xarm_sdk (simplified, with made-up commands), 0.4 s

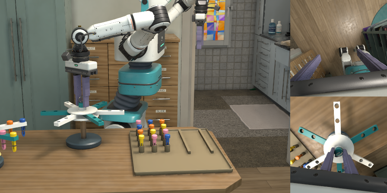R -66 -583 165, 0 0 -100, -89 45 0, 29. L 320 190 292, 0 0 -100, 0 -100 0, 128. Base. Camera 495 -2139 620, -19 95 -25, 98 20 0
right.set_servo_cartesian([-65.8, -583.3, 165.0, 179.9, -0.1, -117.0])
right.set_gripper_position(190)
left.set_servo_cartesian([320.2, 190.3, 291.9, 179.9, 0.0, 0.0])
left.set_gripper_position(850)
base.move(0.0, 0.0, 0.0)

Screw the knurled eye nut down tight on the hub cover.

right.set_servo_cartesian([-65.9, -583.4, 164.2, 179.9, -0.1, -163.7])
right.set_gripper_position(3)
left.set_servo_cartesian([320.2, 190.2, 291.8, 180.0, 0.0, 0.0])
base.move(-0.1, 0.0, 0.0)
